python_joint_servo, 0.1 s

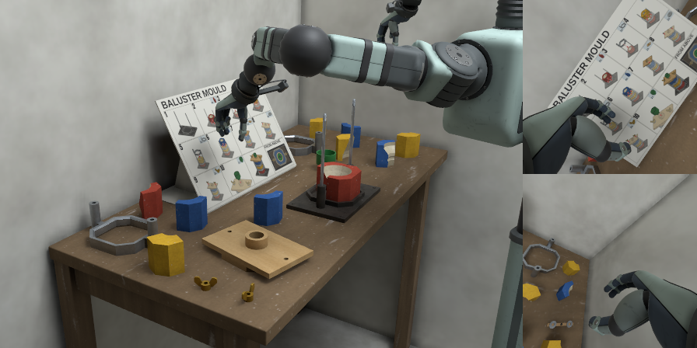R joints 148 34 51 108 71 -6 -5, 518 -229 341, 1 0 -100, 94 -34 1, 43, tips 13 11 104, 20 67 105, 5 67 105, -8 34 55. L joints 124 69 55 106 54 14 -52, 527 368 188, 2 0 -100, -100 -9 -2, 44, tips 13 -11 105, 20 -68 105, 6 -68 105, -8 -34 55. Torso joints 749. Base. Camera -501 1211 598, 69 -63 -36, -67 -74 0
right.servo_j([2.578, 0.585, 0.897, 1.878, 1.241, -0.099, -0.082])
right.gripper.move(0.043)
right.move_thumb(0.013, 0.011, 0.104)
right.move_index(0.020, 0.067, 0.105)
right.move_middle(0.005, 0.067, 0.105)
right.move_ring(-0.008, 0.034, 0.055)
left.servo_j([2.172, 1.198, 0.955, 1.849, 0.945, 0.240, -0.899])
left.gripper.move(0.044)
left.move_thumb(0.013, -0.011, 0.105)
left.move_index(0.020, -0.068, 0.105)
left.move_middle(0.006, -0.068, 0.105)
left.move_ring(-0.008, -0.034, 0.055)
torso.move(0.749)
base.move(0.000, 0.000, 0.000)

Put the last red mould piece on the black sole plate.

right.gripper.move(0.044)
right.move_middle(0.005, 0.068, 0.106)
right.move_ring(-0.008, 0.033, 0.055)
left.servo_j([2.171, 1.200, 0.932, 1.691, 0.903, 0.270, -0.914])
left.move_thumb(0.013, -0.012, 0.105)
left.move_middle(0.005, -0.068, 0.105)
